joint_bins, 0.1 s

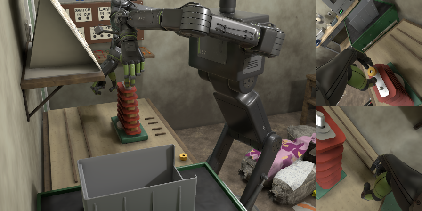R joints 111 55 -122 123 54 -60 80, 475 -219 118, 0 -1 -100, 100 0 0, 23, tips 17 20 106, 17 73 107, 6 44 74, -10 40 66, -22 39 59. L joints 109 -8 -100 73 90 -113 141, 470 -42 220, -1 0 -100, -41 -91 0, 31, tips 15 -23 124, 24 -70 126, 6 -70 126, -10 -40 66, -22 -39 60. Torso joints 466. Base. Camera 1093 956 630, -55 -73 -40, -80 61 -1

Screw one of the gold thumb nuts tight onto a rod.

128 128 128 128 128 128 128 62 128 128 128 128 128 128 128 128 128 128 128 128 128 128 128 128 128 128 128 128 128 128 66 128 125 129 128 134 128 128 133 128 128 128 128 128 128 128 128 128 128 128
